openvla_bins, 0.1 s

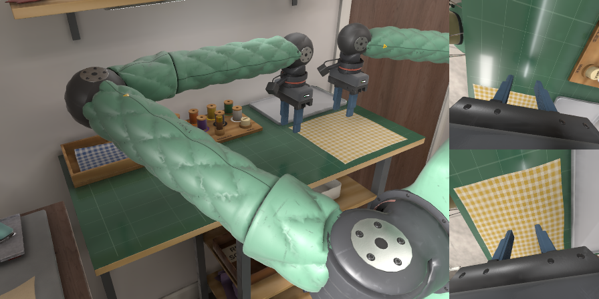R 357 -122 1132, 2 85 53, -48 -45 75, 44. L 184 -71 1052, 3 85 52, -48 -44 76, 44. Base. Camera 574, -4 -85 -52

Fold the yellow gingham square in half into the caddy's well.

144 126 133 128 128 127 103 144 126 133 128 128 128 103 128 128 128
